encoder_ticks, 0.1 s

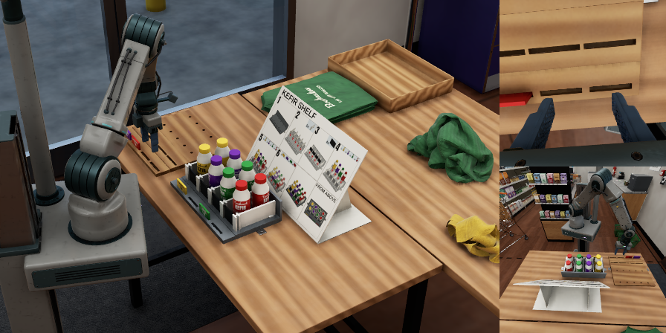R joints -53 45 24 104 -28 37 73, 224 479 63, 0 -1 -100, 35 -94 1, 60. Torso joints 566. Base. Camera 150 -1624 1438, 15 80 -58, 98 -19 0
1441,2558,2317,3236,1731,2470,2880,60,566,0,0,2048

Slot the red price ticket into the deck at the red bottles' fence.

1377,2615,2314,3123,1741,2520,2901,60,566,0,0,2048
